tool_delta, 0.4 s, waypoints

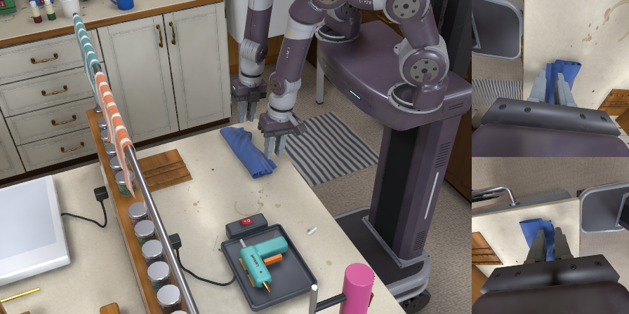R -12 926 1290, -14 99 -5, 91 15 38, 21. L 63 927 1118, -13 99 -5, -92 -14 -37, 21. Base. Camera 1780, -3 64 77, 100 4 0

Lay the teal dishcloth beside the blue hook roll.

R532507443494500500503 L538494442506501500503 B500500500
